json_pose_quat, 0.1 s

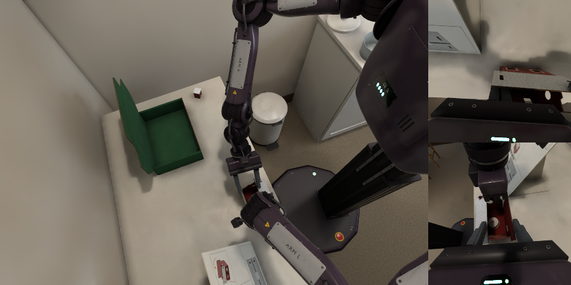R 403 -18 123, -4 69 -73, 100 6 0, 58. L 392 86 73, 1 0 -100, 10 -99 0, 2. Base. Camera 494 212 994, -1 -44 -90, -98 19 -9
{"right": {"position": [0.403, -0.018, 0.123], "rotation": [0.268, -0.637, -0.677, -0.254], "gripper": 0.058}, "left": {"position": [0.392, 0.086, 0.073], "rotation": [0.001, 0.999, 0.052, 0.003], "gripper": 0.002}, "base": [0.000, 0.000, 0.000]}

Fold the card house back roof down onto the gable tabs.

{"right": {"position": [0.401, -0.022, 0.126], "rotation": [0.260, -0.642, -0.678, -0.248]}, "left": {"position": [0.393, 0.087, 0.072], "rotation": [-0.001, 0.999, 0.054, 0.001], "gripper": 0.000}}
